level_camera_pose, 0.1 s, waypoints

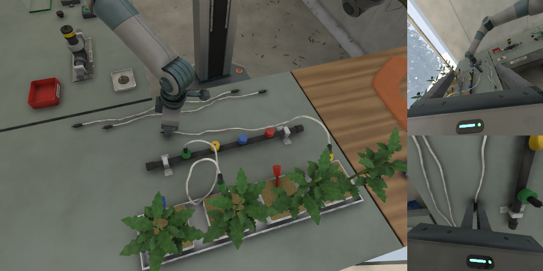R -116 662 399, -21 98 0, 0 0 -100, 10. L 337 321 635, -90 19 -38, -32 31 90, 128. Camera 676, 1 87 50, 100 -1 0
R471666350479598500500500400010 L584580409410519462468531590128

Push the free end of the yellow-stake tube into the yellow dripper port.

R472656350495600499498499400000
